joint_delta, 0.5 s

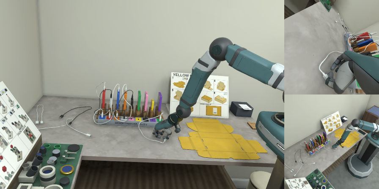R joints 45 66 100 -20 -25, 449 -390 4, -18 -18 -97, 90 -43 -8, 1, tips 17 35 106, 18 60 108, 6 44 75. Torso joints 767. Base. Camera 695 742 707, -9 -93 -37, -99 6 10

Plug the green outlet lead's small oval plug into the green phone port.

R508503556399524502t501497502i500500500m500500500 B500500500
